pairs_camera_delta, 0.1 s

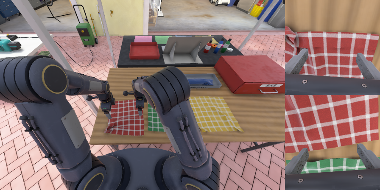R -16 85 735, 0 62 78, -1 -78 62, 99. L -211 99 703, 0 62 78, -4 -78 62, 98. Base. Head 0 52. Camera 692, 0 -62 -78

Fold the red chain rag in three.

R: position x=-2 y=+5 z=+19 rotation rx=+0.1 ry=+0.0 rz=+0.0 grip=-9 | L: position x=+4 y=-3 z=+31 rotation rx=+0.5 ry=-1.2 rz=-1.6 | base forward=+0 left=+0 turn_left=+0.0
